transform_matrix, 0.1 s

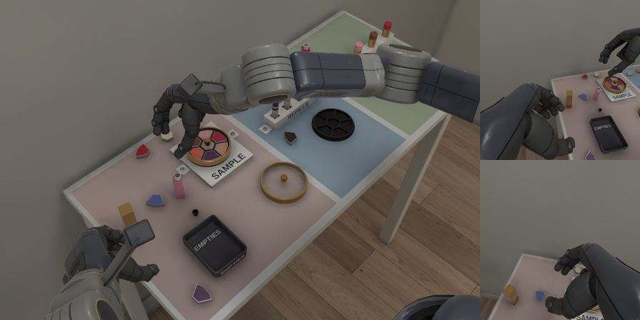R 589 91 969, 14 43 -89, 97 -24 3, 44, tips 15 16 125, 23 75 126, 6 77 125, -10 40 66, -21 39 60. L 467 272 967, 0 -56 -83, -100 0 1, 46, tips 15 -15 124, 21 -76 126, 4 -77 125, -12 -77 122, -27 -78 109. Base. Camera 139 414 1581, 42 -47 -78, -74 -67 -1
right matrix: 0.203 0.969 0.140 0.589 0.868 -0.245 0.432 0.091 0.453 0.034 -0.891 0.969; gripper: 0.044; thumb: 0.015 0.016 0.125; index: 0.023 0.075 0.126; middle: 0.006 0.077 0.125; ring: -0.010 0.040 0.066; little: -0.021 0.039 0.060
left matrix: 0.009 -1.000 -0.005 0.467 -0.826 -0.005 -0.564 0.272 0.564 0.009 -0.826 0.967; gripper: 0.046; thumb: 0.015 -0.015 0.124; index: 0.021 -0.076 0.126; middle: 0.004 -0.077 0.125; ring: -0.012 -0.077 0.122; little: -0.027 -0.078 0.109
base: 0.000 0.000 0.000

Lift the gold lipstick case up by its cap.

right matrix: 0.242 0.952 0.190 0.588 0.792 -0.307 0.528 0.118 0.561 0.023 -0.828 0.952; gripper: 0.029; thumb: 0.016 0.023 0.124; index: 0.023 0.070 0.124; middle: 0.006 0.071 0.124; ring: -0.010 0.041 0.065; little: -0.021 0.039 0.058
left matrix: 0.016 -1.000 -0.006 0.469 -0.735 -0.008 -0.678 0.259 0.678 0.016 -0.735 0.955; gripper: 0.045; thumb: 0.015 -0.018 0.124; index: 0.021 -0.074 0.125; middle: 0.004 -0.075 0.125; ring: -0.012 -0.076 0.122
